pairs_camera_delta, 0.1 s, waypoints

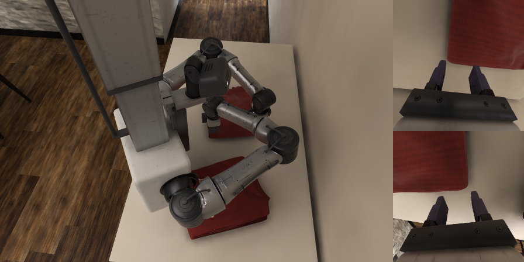R 72 -27 1244, 1 45 89, 11 89 -45, 50. L 278 -48 1252, 1 46 89, -11 -88 46, 50. Base. Camera 1905, -3 -58 -82

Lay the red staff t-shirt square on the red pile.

R: position x=+0 y=+0 z=+0 rotation rx=-0.1 ry=-0.1 rz=-0.2 | L: position x=-1 y=+0 z=+0 rotation rx=+0.0 ry=+0.1 rz=+0.0 | base forward=+0 left=+0 turn_left=-2.3
